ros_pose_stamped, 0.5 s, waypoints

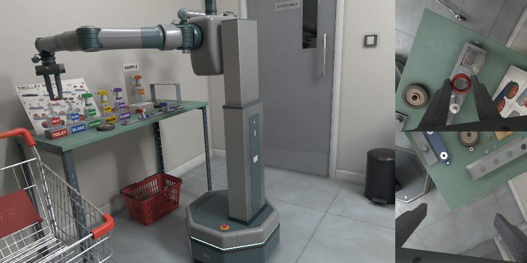R 512 -327 1217, 0 0 -100, 79 -61 0, 125. L 597 646 1045, 0 -1 -100, 85 53 -1, 36. Base. Camera -887 1410 1222, 59 -76 -26, -80 -60 -8
right_pose: {position: {x: 0.5119, y: -0.3273, z: 1.2171}, orientation: {x: 0.897, y: 0.442, z: 0.001, w: 0.000}}
right_gripper: {position: 0.1254}
left_pose: {position: {x: 0.5966, y: 0.6458, z: 1.0447}, orientation: {x: 0.484, y: 0.875, z: -0.007, w: 0.001}}
left_gripper: {position: 0.0360}
base: {forward: 0.0000, left: 0.0000, turn_left: 0.000}

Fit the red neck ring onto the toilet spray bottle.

right_pose: {position: {x: 0.5119, y: -0.3274, z: 1.2171}, orientation: {x: 0.897, y: 0.442, z: 0.001, w: 0.000}}
left_pose: {position: {x: 0.6173, y: 0.6757, z: 1.0328}, orientation: {x: 0.484, y: 0.875, z: 0.002, w: 0.000}}
left_gripper: {position: 0.0308}
